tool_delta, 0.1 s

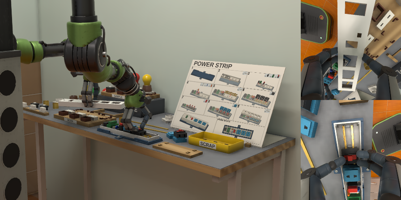R -44 412 1586, 10 99 -9, -69 1 -72, 23, tips 0 -20 129, 12 20 131, -12 20 131. L -238 337 1767, 0 100 -1, 25 1 97, 51, tips 0 33 145, 12 -35 146, -12 -35 146. Base. Camera 444, 0 18 98, 100 0 0

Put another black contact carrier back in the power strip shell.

R501499491496498497485t500506497i500497498m500496498 L500500500500500500485t500466486i500530492m500529493 B500500500
